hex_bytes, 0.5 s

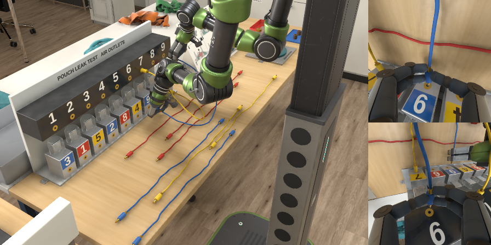R -59 767 1538, -41 90 -12, -40 -30 -86, 5, tips 0 -10 126, 12 12 131, -12 13 131. L -130 935 1392, -8 90 43, -59 31 -75, 4, tips 0 9 125, 12 -11 131, -12 -13 131. Base. Camera 971, -1 58 81, 100 2 0

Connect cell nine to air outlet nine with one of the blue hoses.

7FD7FF804800800800FFF80080080080080080080080080080D7F9811800800800FFF8008558648007B48418007BD843800800800
